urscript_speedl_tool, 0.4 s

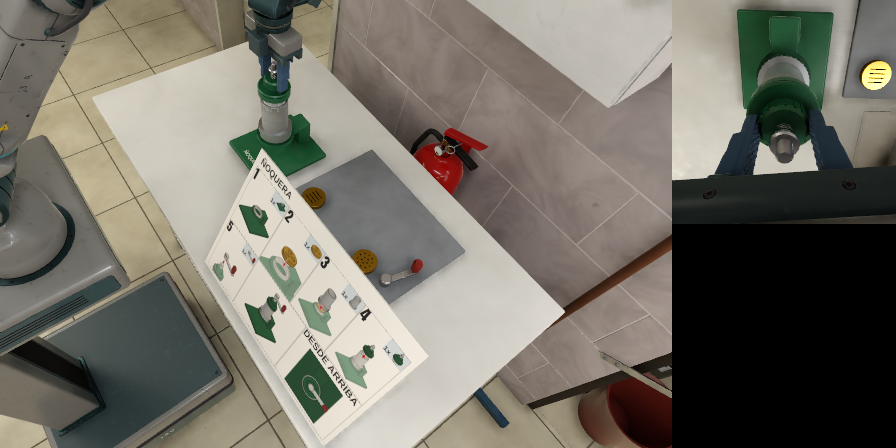R -67 611 703, -1 100 0, 68 0 -73, 41. Base. Camera 841, 8 85 52, 100 -9 0

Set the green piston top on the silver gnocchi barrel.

speedl(in_tool([-0.002, 0.000, 0.048, 0.00, 0.00, 0.00]), a=5)
rq_move(252)
set_base([0.000, 0.000, 0.000])
